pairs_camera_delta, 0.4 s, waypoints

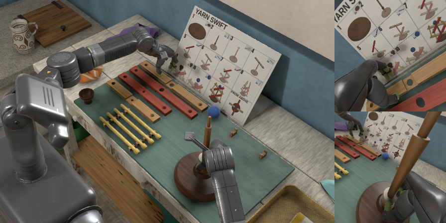R 116 152 1254, -33 49 81, 54 -60 59, 22, tips 16 21 107, 17 71 108, 7 45 65, -10 42 57, -22 41 52. L -5 -166 1606, 0 69 72, -74 48 -47, 44, tips 15 -17 124, 24 -77 125, 7 -76 125, -10 -40 66, -21 -39 59. Base. Camera 1119, 0 -69 -72

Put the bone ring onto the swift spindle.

R: position x=+1 y=+21 z=+22 rotation rx=+0.0 ry=+0.1 rz=+0.0 grip=-15 thumb thumb_x=+0 thumb_y=+3 thumb_z=-1 index index_x=+1 index_y=-4 index_z=-1 middle middle_x=+0 middle_y=+0 middle_z=+0 ring ring_x=+0 ring_y=+0 ring_z=+0 little little_x=+0 little_y=+0 little_z=+0 | L: position x=+0 y=+0 z=+0 thumb thumb_x=+0 thumb_y=+0 thumb_z=+0 index index_x=+0 index_y=+0 index_z=+0 ring ring_x=+0 ring_y=+0 ring_z=+0 little little_x=+0 little_y=+0 little_z=+0 | base forward=+0 left=+0 turn_left=+0.0
